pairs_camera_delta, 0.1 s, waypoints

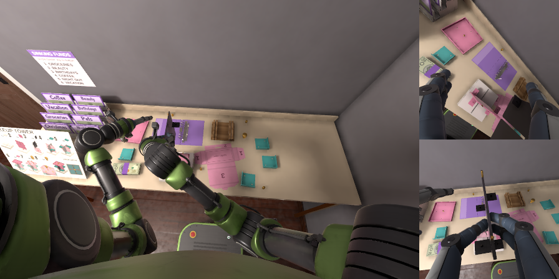R -173 -8 714, 11 -28 95, 99 7 -9, 0, tips 0 -8 144, 12 7 147, -12 7 146. L -322 -50 798, 3 -6 100, 80 -60 -6, 126, tips 0 75 145, 12 -74 147, -12 -74 147. Base. Camera 1006, 0 -50 -87

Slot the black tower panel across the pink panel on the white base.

R: position x=-17 y=+21 z=+9 rotation rx=+0.0 ry=-0.2 rz=+0.0 thumb thumb_x=+0 thumb_y=+24 thumb_z=-14 index index_x=+0 index_y=-20 index_z=-11 middle middle_x=+0 middle_y=-18 middle_z=-10 | L: position x=+1 y=+0 z=+0 | base forward=+0 left=+0 turn_left=+0.0
